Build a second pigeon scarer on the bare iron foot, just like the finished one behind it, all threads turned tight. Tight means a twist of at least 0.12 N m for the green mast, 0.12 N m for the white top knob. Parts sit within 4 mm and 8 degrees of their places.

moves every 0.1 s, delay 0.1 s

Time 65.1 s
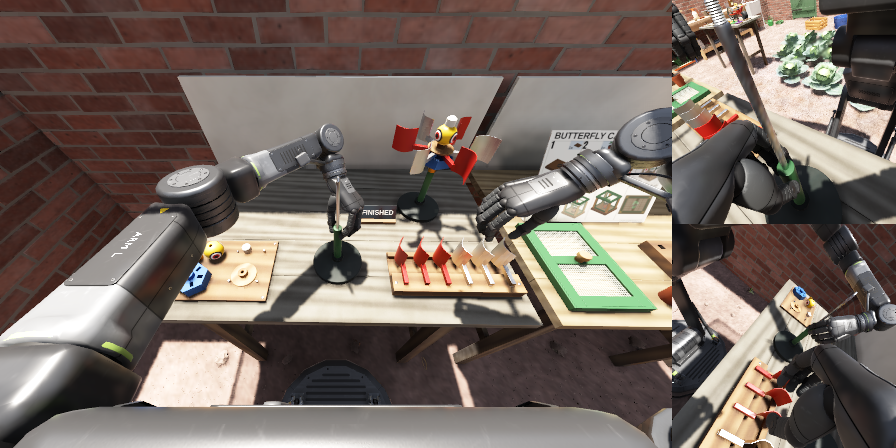C550 R583591320500600500400500501034t515522624i521572625m504571625r488572622l472574609e635556254 L501616342477592467419500558015t517468625i521437626m504440625r487445622l472443609e444565318 E500550

L499499500500499501500t499485496i500511497m500504499
L499499500500498501500t499494499i500505499m500502500
L499499500500496501500t500501500i499500500m500499500e496497500
L498499499500494501500i499499500r500499500l500499500
L497499500500485501500t500501500i499498500m500498500r500497500l500497500
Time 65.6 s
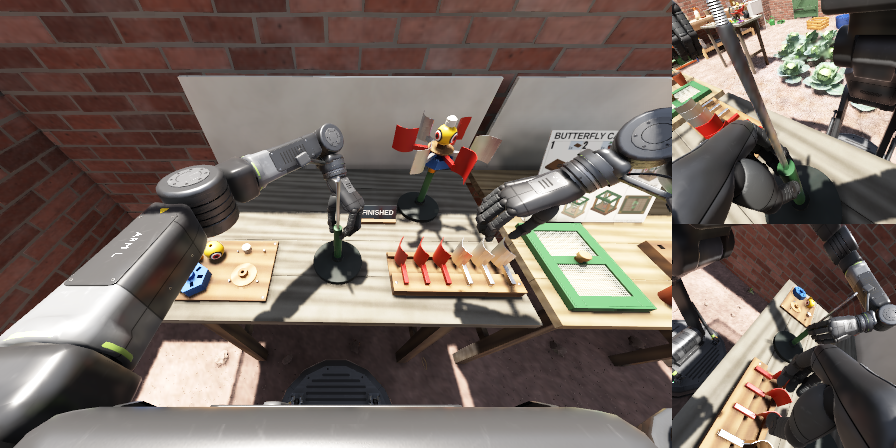C550 R584591320500600500400500501034t515522624i521572625m504571625r488572622l472574609e635556254 L501616342477592467418500557016t517469625i521437626m503439625r487445622l472443609e444565318 E500550

L496499500500474501500t500502500i500498500m500497500r500496500l500496500
L494499500500457500500t500504499i500496499m500495500r500494500l500494500e437504491
L493499499501445500500t499505499i500496499m500495500r500491500l499489500e423500484
L492499498500439500500i500497499m500496500r500491500l500491500e422496478
L493498497500440499500t499502500i500499500r500493500e431487475
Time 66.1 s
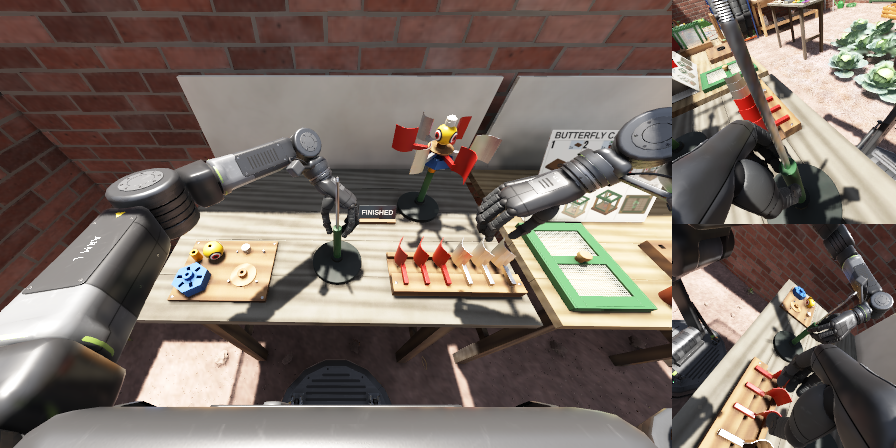C550 R583591320500600500400500501034t515522624i521572625m504571625r488572622l472574609e635556253 L500616342494592460401499511025t516473624i521432626m504434625r487438622l472435609e422566314 E500550

L496498496500449499500t499500500l501498500e449477479
L498498497501460499500i500501500e468473486
L499499498500469500500
L498499498500472500500
L497499497500472500500e494470497
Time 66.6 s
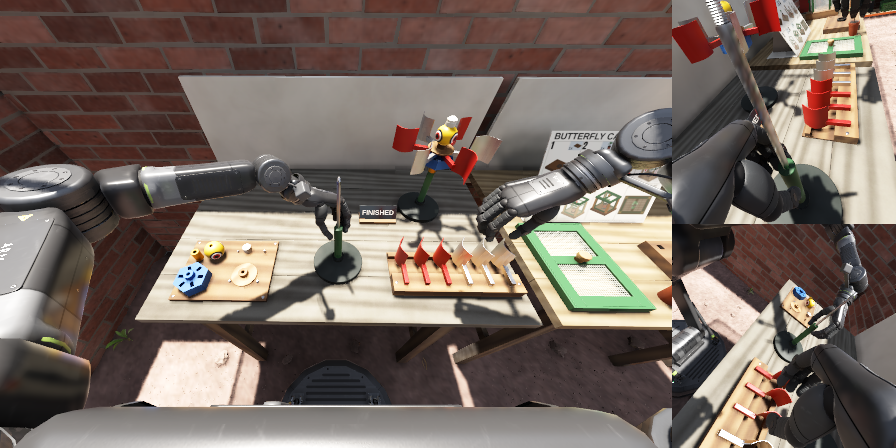C550 R584591320500600500400500501034t515522624i521572625m504571625r488572622l472574609e636556254 L500616342523592468421499439028t515475624i521432625m503432625r487431622l472429609e402557307 E500550

L497499496500472499500
L498499496500472499500
L499499497500472499500
L499498498500472500500e499514500
L499499498500470500500
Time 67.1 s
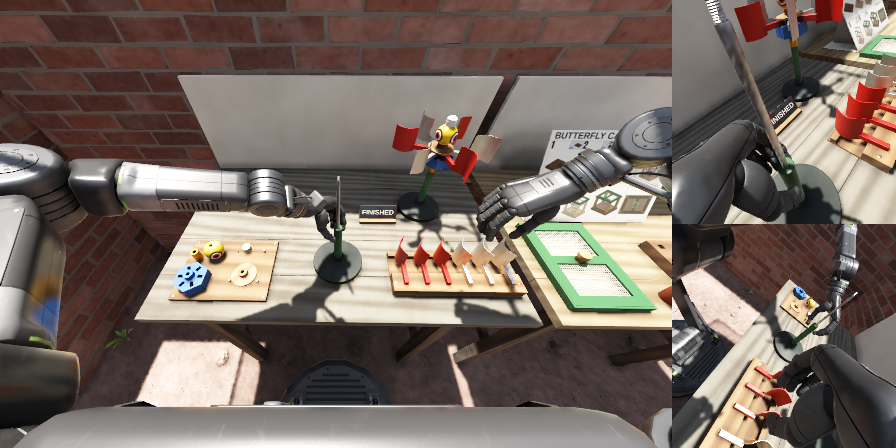C550 R584591320500600500400500501034t515522624i521572625m504571625r488572622l472574609e635556254 L500616341535592481454499411028t515475624i521432625m503432625r487431622l472429609e399550305 E500550

L499499497500460500500e516519509
L500499496500449500500
L501498495501440500500e553520525
L502499495501437500500e567521527
L503499495501444500500e567518522
